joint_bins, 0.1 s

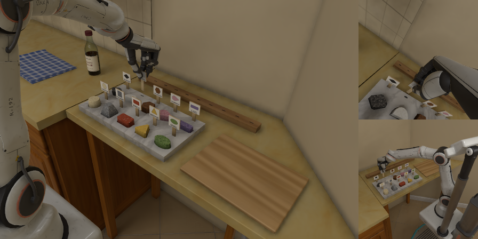R joints -23 12 102 -42 35 39, 684 212 122, 9 0 -100, 100 -3 9, 0, tips 21 56 177, 33 78 178, 9 76 178, -14 60 80, -31 60 72. Torso joints 484. Base. Camera -27 -471 604, 67 46 -58, 59 -80 4

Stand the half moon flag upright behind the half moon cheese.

128 127 130 128 127 129 0 128 128 128 128 128 128 128 128 128 128 128 128 128 128 128 128 128 128 128
